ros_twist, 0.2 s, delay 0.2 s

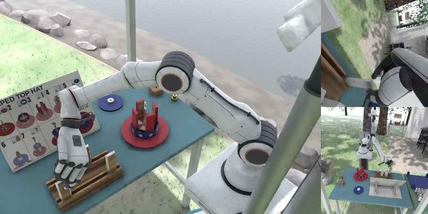R 475 507 949, 3 61 -79, -100 5 0, 18, tips 21 38 176, 23 93 178, 8 62 105, -14 57 94, -30 56 85. Base. Camera -168 661 1857, 53 -51 -68, -66 -75 4

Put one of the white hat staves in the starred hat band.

twist: {linear: {x: -0.001, y: -0.001, z: -0.002}, angular: {x: 0.00, y: 0.00, z: 0.00}}
gripper: {position: 0.003}
thumb: {thumb_x: 0.009, thumb_y: 0.061, thumb_z: -0.016}
index: {index_x: 0.013, index_y: -0.056, index_z: -0.019}
middle: {middle_x: 0.001, middle_y: 0.000, middle_z: -0.020}
ring: {ring_x: -0.001, ring_y: 0.000, ring_z: -0.020}
little: {little_x: 0.004, little_y: 0.000, little_z: -0.020}
cmd_vel: {linear: {x: 0.000, y: 0.000}, angular: {z: 0.00}}
